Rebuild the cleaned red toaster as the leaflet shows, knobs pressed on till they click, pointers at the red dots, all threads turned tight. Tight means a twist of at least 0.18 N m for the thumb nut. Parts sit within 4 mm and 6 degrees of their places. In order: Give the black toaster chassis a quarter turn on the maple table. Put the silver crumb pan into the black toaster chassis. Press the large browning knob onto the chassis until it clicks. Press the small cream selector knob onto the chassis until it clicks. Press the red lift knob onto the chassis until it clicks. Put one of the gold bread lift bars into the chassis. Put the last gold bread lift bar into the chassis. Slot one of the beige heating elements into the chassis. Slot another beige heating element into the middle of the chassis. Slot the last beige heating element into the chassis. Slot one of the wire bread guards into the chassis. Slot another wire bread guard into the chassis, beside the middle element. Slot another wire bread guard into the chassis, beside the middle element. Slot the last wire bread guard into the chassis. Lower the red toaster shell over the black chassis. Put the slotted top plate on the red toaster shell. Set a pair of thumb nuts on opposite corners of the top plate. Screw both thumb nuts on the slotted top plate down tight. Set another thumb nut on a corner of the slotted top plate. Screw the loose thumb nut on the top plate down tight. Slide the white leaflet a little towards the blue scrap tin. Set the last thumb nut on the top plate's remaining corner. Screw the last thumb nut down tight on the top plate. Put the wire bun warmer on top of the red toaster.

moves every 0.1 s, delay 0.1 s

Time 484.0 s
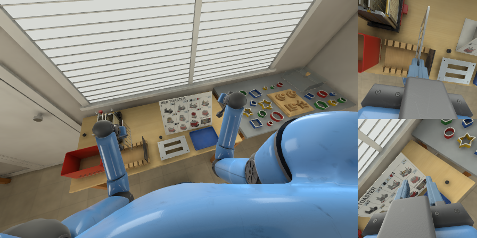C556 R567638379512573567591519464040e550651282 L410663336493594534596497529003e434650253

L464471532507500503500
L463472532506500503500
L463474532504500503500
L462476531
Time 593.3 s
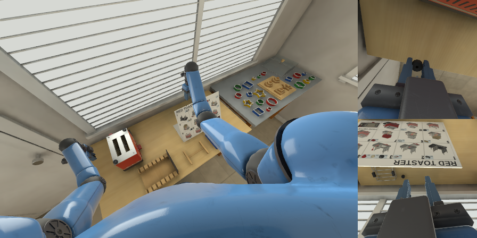C556 R516658405500600500425500433036e531620329 L352705317499600500562501422025e410642261

L523462527500488499500
L524464529500487499500
L526468531500486500500
L528474532500486500500
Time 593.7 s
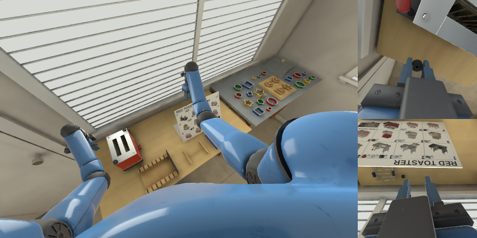C556 R516658405500600500425500433036e532620329 L362690328499600500575501434025e413641268

L528484531500487499500
L526492529500488499500
L519499521500492500500
L512503514501496500500
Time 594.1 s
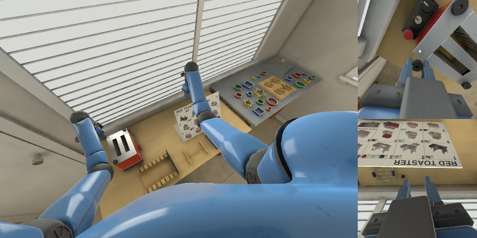C556 R516658405500600500425500433036e531620329 L373684341500600500586500449025e415638274

L505503506
L501500501
hold
hold
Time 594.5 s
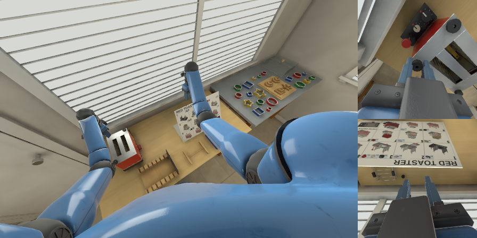C556 R516658405500600500425500433036e532620329 L376685344500600501587500451025e416638275

hold
hold
hold
L499502498
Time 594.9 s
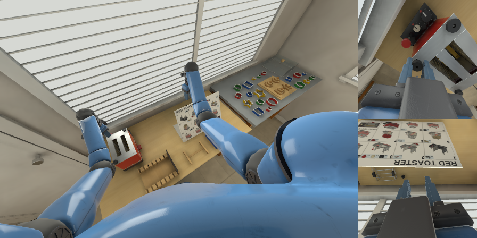C556 R516658405500600500425500433036e531620329 L375685344500600501587501451025e416638275

L498505497499500500500
L498506496
L498505497
L499506498
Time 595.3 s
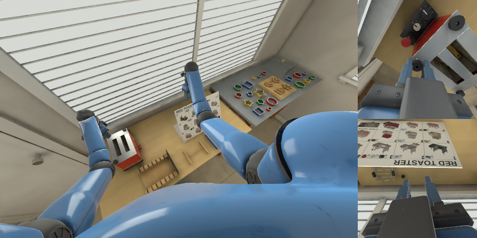C556 R516658405500600500425500433036e532620329 L375688343500600500587500451025e416638275

L500507499
L500507499
L500506500
L500504500
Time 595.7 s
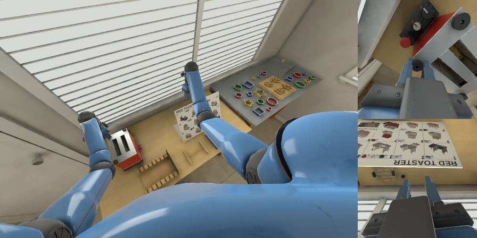C556 R516658405500600500425500433036e532620329 L375691342500600499587500451025e416638274

hold
hold
hold
L500501500500521500500
L500501500500542500500
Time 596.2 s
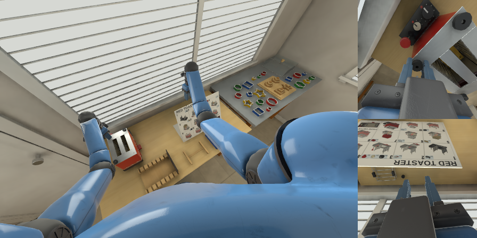C556 R516658405500600500425500433036e531620329 L374691342500600500580500440025e416638274

R500500500 L500501500500548500500
L500501500500548500500
L500501500500549500500
L500501500500549500500
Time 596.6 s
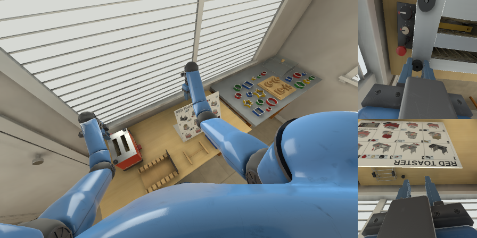C556 R516658405500600500425500433036e531620329 L374691342500600500529500404025e416638274

L500501500500549500500
L500501500500549500500
L500501500500549500500
L500501501500545500510
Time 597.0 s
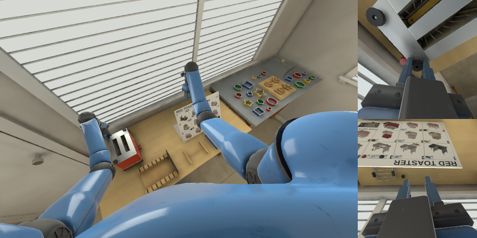C556 R516658405500600500425500433036e531620329 L374691342500600500448500415025e416639274

L500501501500528500506
hold
L500501501500502500500
hold
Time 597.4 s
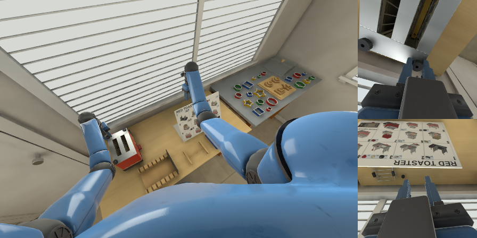C556 R516658405500600500425500433036e531620329 L375691342500600500428500430035e416638274

hold
L500499499500496500500
L500499499500477500500
L500499499500456500500
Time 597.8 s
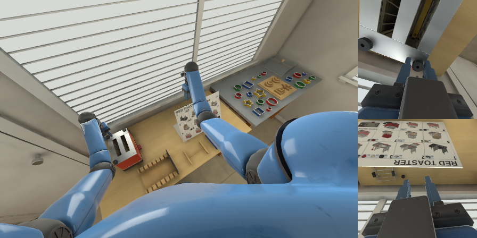C556 R516658405500600500425500433036e532620329 L375691342500600500434500425031e416638274

L500500500500447500500
L500500500500446500500
L500500500500446500500
L500499500500446500500
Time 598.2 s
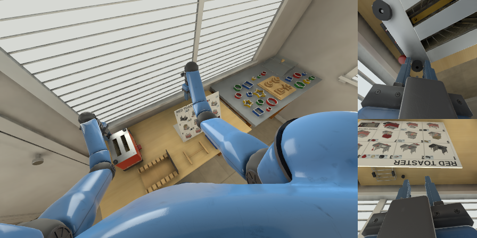C556 R516658405500600500425500433036e532620329 L375691342500600500518500402031e416638274

L500499500500446500500
L500499500500446500500
L500500500500446500500
L500500500500446500500
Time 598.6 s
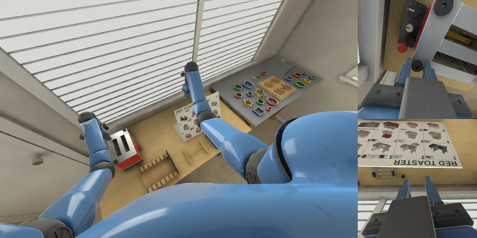C556 R516658405500600500425500433036e531620329 L374691342500600500579500438031e416638274

L500500500500446500500
L500500500500446500500
L500499500500446500500
L500499499500446500500
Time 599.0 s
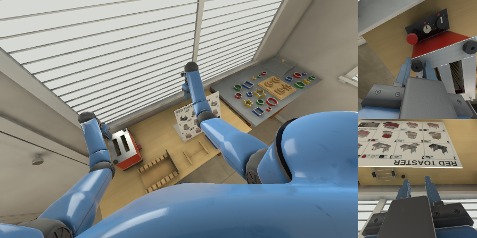C556 R516658405500600500425500433036e532620329 L374691342500600500599500517031e416638274

L500500499500446500500
L501500500500445500500
L500499500500445500500
L500499500500446500500
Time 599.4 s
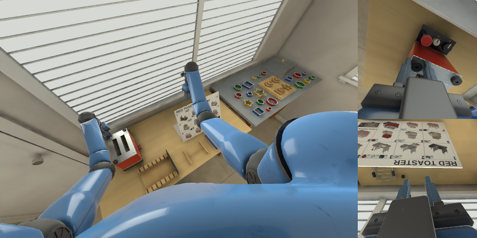C556 R516658405500600500425500433036e532620329 L375691342500600500553500585031e416638274

L500500500500446500500
L500500500500446500500
L500500499500446500500
L500500499500446501500
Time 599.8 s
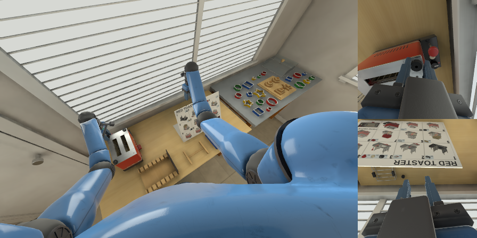C556 R516658405500600500425500433036e532620329 L374691342500600500463501593031e415638274

L500500500500446501500
L500499500501446500500
L500499500501446500500
L500500499500450500500
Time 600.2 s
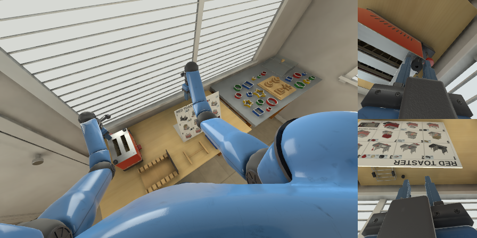C556 R516658405500600500425500433036e531620329 L374691342500600500410500544031e416638274

L501500500500469500500
hold
L500499500500499500500
L500499499500500500469
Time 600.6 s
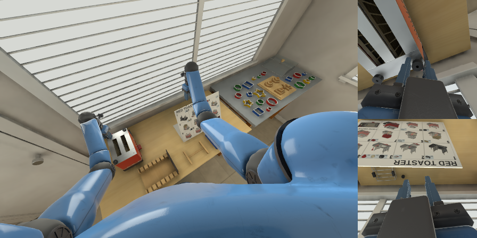C556 R516658405500600500425500433036e532620329 L374691342500600500400500508031e416638274

hold
L500500500
hold
hold
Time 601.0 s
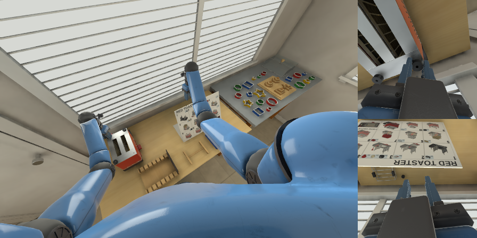C556 R516658405500600500425500433036e532620329 L374691342500600500400500508025e416638274

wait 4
L500500500500523500500
L500500500500547500500
L500500500500554500500
L500500500500554500500
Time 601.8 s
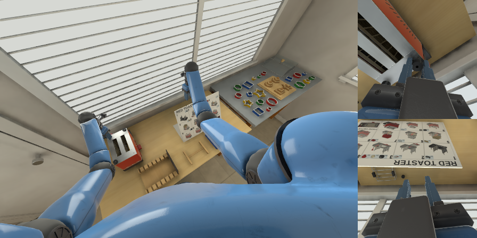C556 R516658405500600500425500433036e531620329 L374691342500600500420500560025e416638274

L500500500500554500500
L500500500500554500500
L500500500500554500500
L500500500500554500500
